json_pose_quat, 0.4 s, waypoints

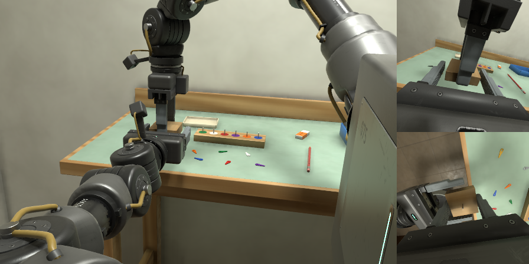R 465 -404 940, 0 0 -100, 10 -99 0, 59. L 465 -405 931, 10 -99 0, -99 -10 0, 80. Camera 204 319 1193, 24 -92 -32, -96 -26 3
{"right": {"position": [0.465, -0.404, 0.940], "rotation": [0.000, -0.999, -0.050, 0.000], "gripper": 0.059}, "left": {"position": [0.465, -0.405, 0.931], "rotation": [0.474, 0.525, -0.473, 0.525], "gripper": 0.080}}

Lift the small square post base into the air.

{"right": {"gripper": 0.047}, "left": {"gripper": 0.047}}
